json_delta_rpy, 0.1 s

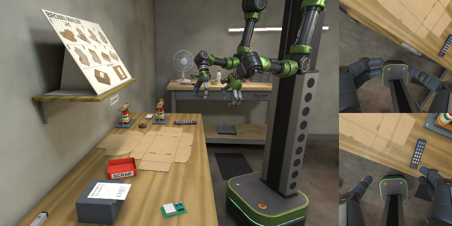R 536 -90 219, 18 0 -98, 0 -100 0, 102, tips 0 -60 145, 12 59 147, -12 59 147. L 532 191 230, 17 -17 -97, -3 -99 17, 48, tips 0 33 129, 12 -32 131, -12 -32 131. Base. Camera 1164 1083 498, -33 -90 -28, -94 34 -1

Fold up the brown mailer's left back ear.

{"right": {"position": {"x": 0.1, "y": 0.4, "z": 0.0}}, "left": {"position": {"x": 0.1, "y": 0.4, "z": -0.1}}, "base": {"forward": 16.1, "left": 25.9, "turn_left": -1.7}}
